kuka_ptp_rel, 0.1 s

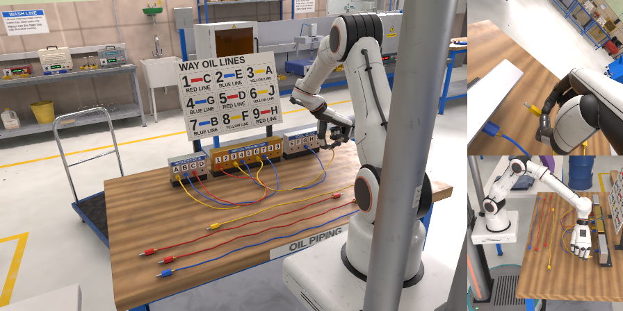R joints 22 32 93 -63 66 80, 588 -355 56, -7 1 -100, -10 -99 0, 0, tips 24 56 155, 27 75 157, 9 64 89, -14 61 80, -31 60 72. Torso joints 530. Base. Camera -306 532 590, 82 -41 -41, -47 -88 -6

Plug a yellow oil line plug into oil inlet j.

PTP_REL {A1 -0.22, A2 1.02, A3 -1.23, A4 -0.23, A5 0.30, A6 -0.27}
